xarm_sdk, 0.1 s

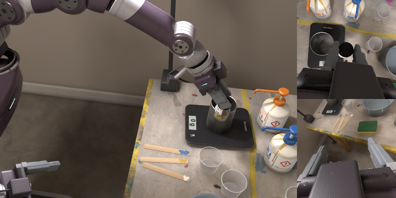R 369 -157 210, 66 56 -50, 53 -82 -21, 94. L 726 166 217, 60 -3 -80, -3 -100 1, 34. Camera 598 -463 839, -9 69 -72, 99 15 2
right.set_servo_cartesian([369.1, -157.5, 210.2, -156.8, -57.2, 13.4])
right.set_gripper_position(850)
left.set_servo_cartesian([725.8, 166.4, 216.5, 179.3, -37.0, -1.3])
left.set_gripper_position(307)

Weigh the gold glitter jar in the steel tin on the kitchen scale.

right.set_servo_cartesian([369.2, -157.6, 210.1, -156.9, -57.3, 13.4])
left.set_servo_cartesian([736.8, 215.6, 215.5, 179.9, -36.4, 2.3])
left.set_gripper_position(0)
